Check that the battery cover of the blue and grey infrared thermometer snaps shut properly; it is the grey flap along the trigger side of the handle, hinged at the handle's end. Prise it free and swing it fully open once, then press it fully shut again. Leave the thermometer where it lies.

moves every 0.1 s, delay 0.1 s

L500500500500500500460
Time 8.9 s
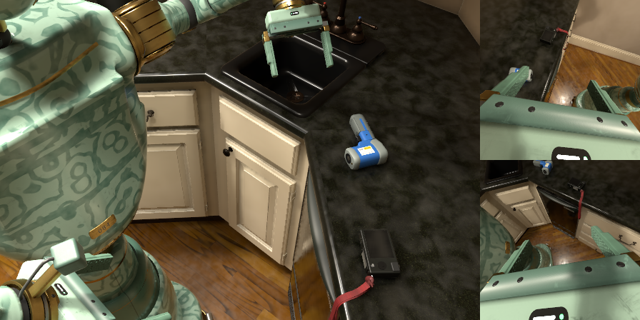C548 R467633315554567551572494431110e387647273 L531648445519566427402507480110e462648505

L506503503500500499460
L515508508501500497460
L526516513502501494481
L535522517503501492500
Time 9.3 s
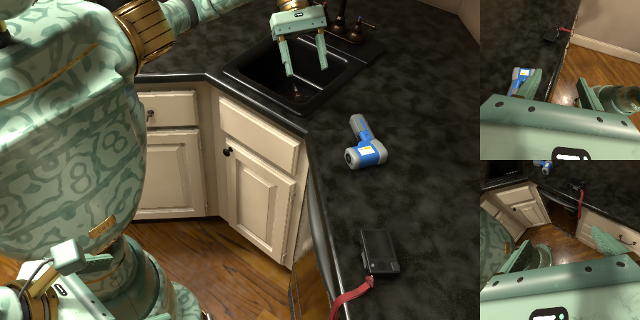C548 R467633315554567551572494431110e387647273 L535650447521566427402510481056e463648505

L539527517503501491500
L540530516503500490500
R499499500 L539532514504500490500
L538535511504500490500
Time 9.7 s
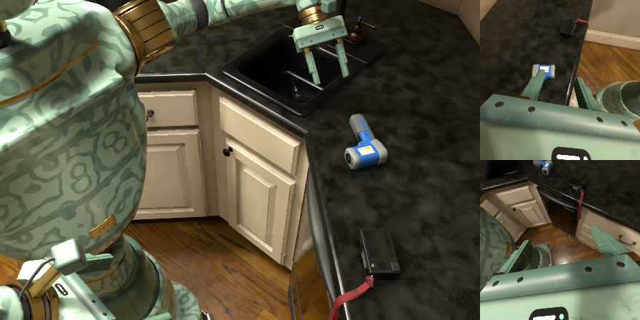C548 R467633315554567551572494431110e387647273 L554664455529565430404524483056e470648503

L535537506504500490500
R500500500 L532540502503500490500
L526536499503500492500
L517527498503500494500
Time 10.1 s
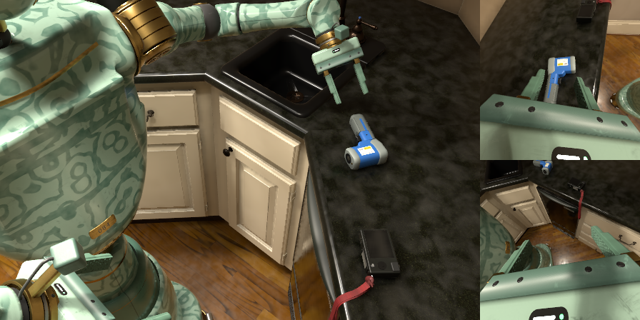C548 R467633315554567551572494431110e387647273 L566679456536564432408536485056e475651500

L509516498502500496500
hold
hold
L500499500
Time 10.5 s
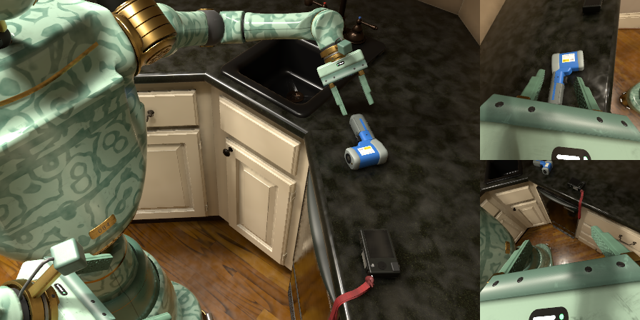C548 R467633315554567551572494431110e387647273 L569684455538564433410540487056e477654498

L500500500
L501502499500500499466
L503511497501499497500e499510494
L505521496501499496500
L505527496501499495500
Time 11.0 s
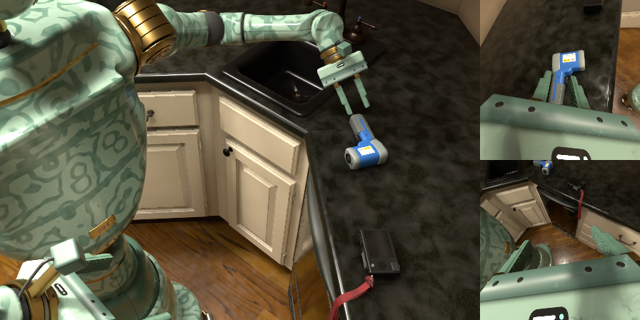C548 R467633315554567551572494431110e387646273 L570688454541563434411543486022e477657496

L503528497502499495500
L502524499502499495500
L501516500501500496500
L500508500
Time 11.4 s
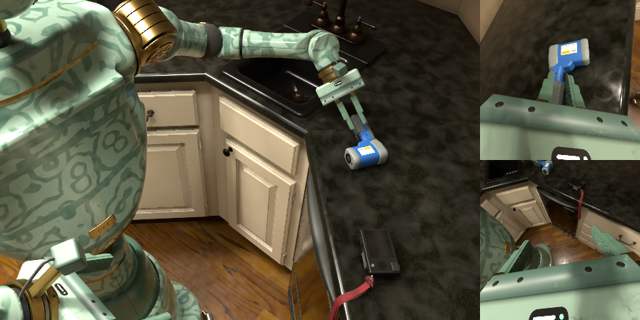C548 R467633315554567551572494431110e387647273 L572697453545562435414549486022e476662493

hold
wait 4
L500499500
hold
hold
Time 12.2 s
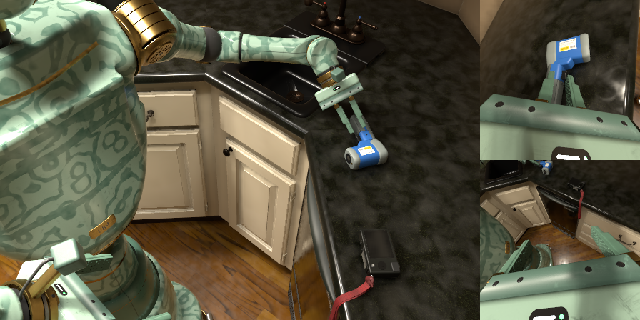C548 R467633315554567551572494431110e387647273 L572699453546561435415550487022e475663493

hold
L498500500
L497501499
L498502499
L500503500
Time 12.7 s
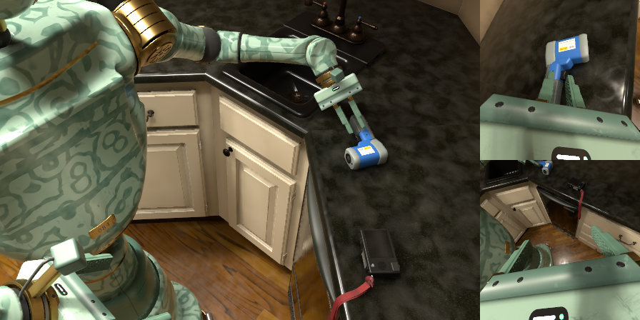C548 R467633315554567551572494431110e387647273 L571700453546561435415550487022e475663493

L501503501
L501503501
L501503500
L502503500
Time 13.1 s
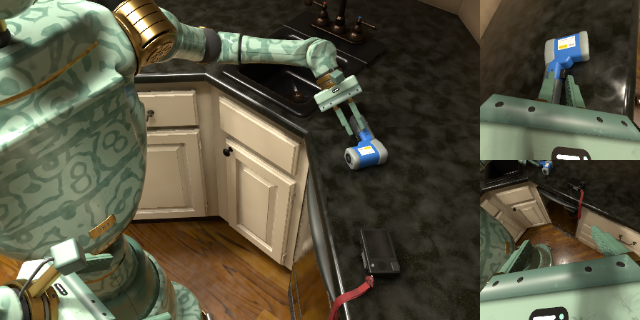C548 R467633315554567551572494431110e387647273 L572701453546561435415550486022e475663492

L500500500
hold
hold
hold
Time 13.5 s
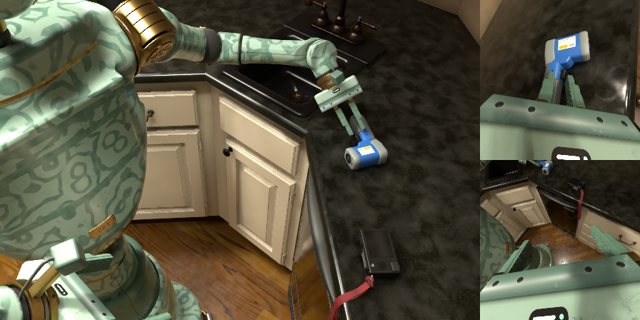C548 R467633315554567551572494431110e387647273 L572701453546561435415550486022e475663492

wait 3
L499501500
L498502500
L497503500
L497503500
L498504500
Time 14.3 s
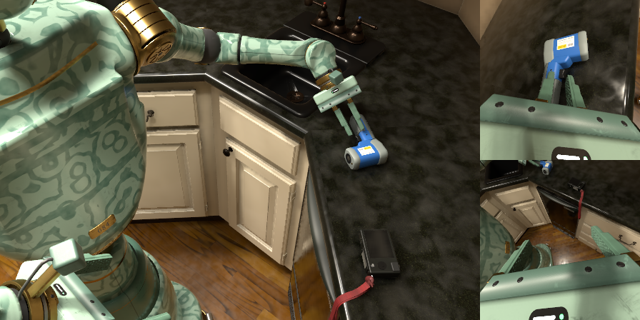C548 R467633315554567551572494431110e387646273 L571701453546561435415551487022e475663492

L498505500
L497507499
L497509499
L496510500
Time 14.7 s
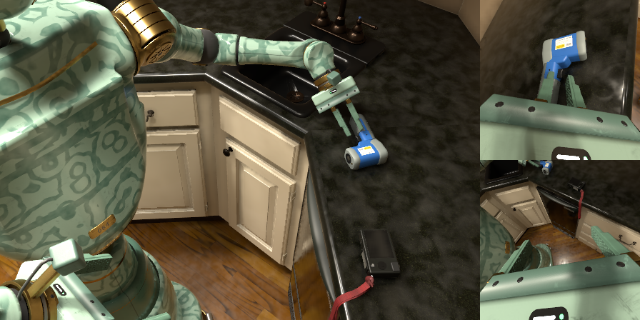C548 R467633315554567551572494431110e387646273 L570702452547560435415552486023e473664492

L496511500501500503500
L496512500
L496509500
L494508499
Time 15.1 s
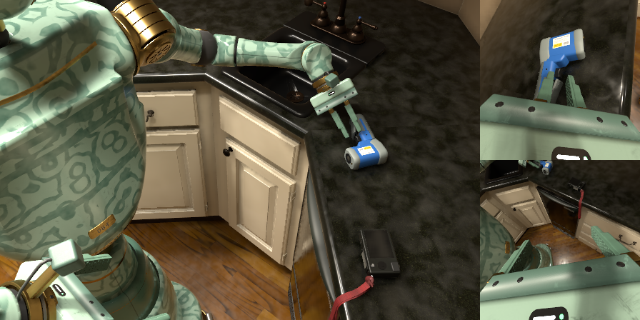C548 R467633315554567551572494431110e387647273 L570703452547560435416552487023e473665492

L493507499
L493505499
L495500499
hold
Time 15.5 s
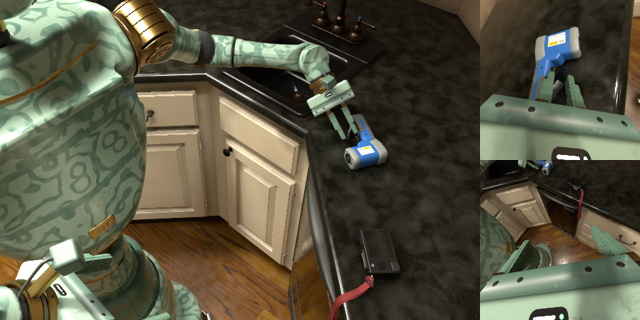C548 R467633315554567551572494431110e387647273 L568704452546561436415551487022e471665492

hold
hold
hold
L496500500499500504500
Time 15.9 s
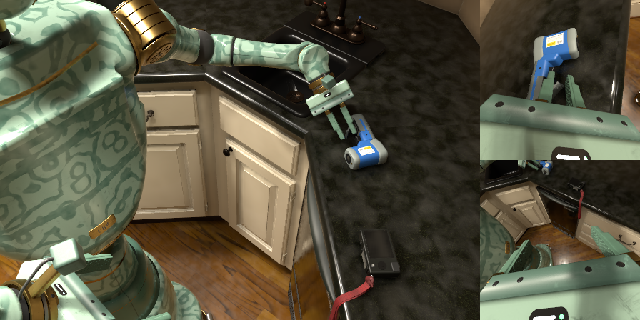C548 R467633315554567551572494431110e387646273 L567704452546562436414550487022e471665493

L492499499498501507500
L490499500498501509500
L489499503499500509500
L488499510499500506500
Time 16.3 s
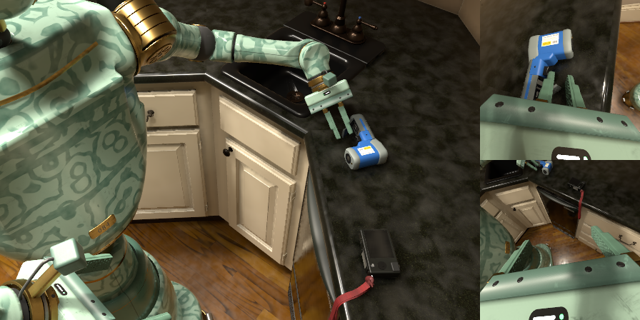C548 R467633315554567551572494431110e387646273 L564704452539564434410540486022e471662494

L487499515499500504500
L489500518
L493500518
L496500514
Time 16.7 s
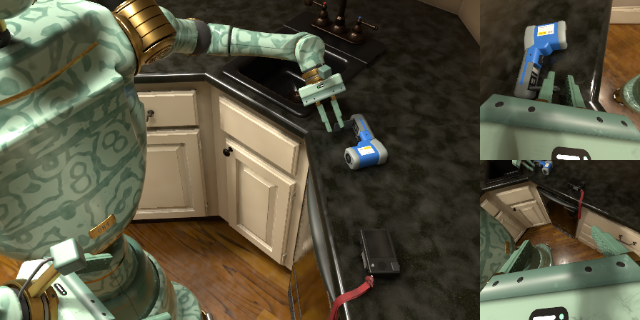C548 R467633315554567551572494431110e387646273 L559704458536566434408536486022e469660497

L498500508
L499500504
L500499501
L501494498500500498500
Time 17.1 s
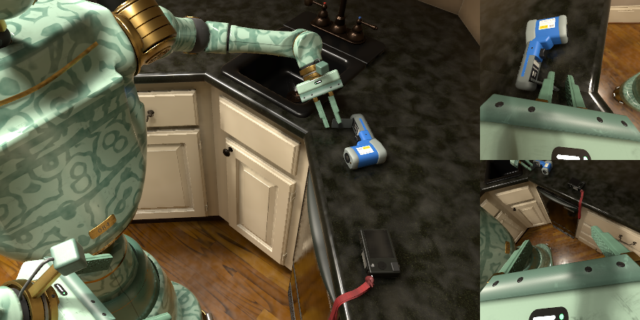C548 R467633315554567551572494431110e387647273 L558704461536566434408536486022e468659498

L503487497501500496500
L507481500501500495500
L511478504501500495532
L513482512500500496500
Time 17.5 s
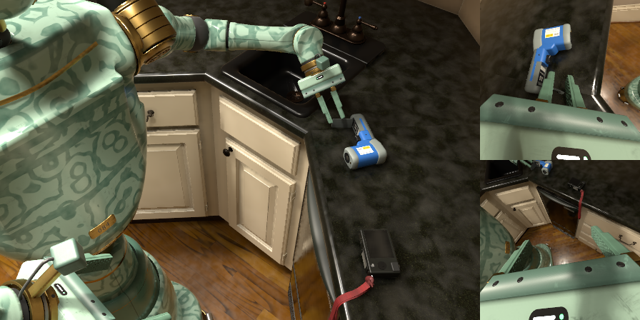C548 R467633315554567551572494431110e387646273 L561697462540564434410542486036e468657499

L513490519
L511498523500500499500
L509503521
L505503513500500499500
